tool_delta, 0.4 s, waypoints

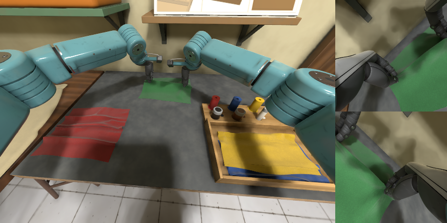R 85 316 497, 0 100 0, 7 0 100, 0, tips 16 40 124, 22 54 125, 4 53 124. L -89 301 510, 0 100 1, -7 1 -100, 0, tips 16 -40 124, 21 -54 125, 4 -53 124. Base. Head 4 46. Camera 352, 0 72 69, 100 0 0

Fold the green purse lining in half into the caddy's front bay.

R499500488t501501500i500498499m500500500 L500500500t501499500i500502499m500500500 B500500500 E500500
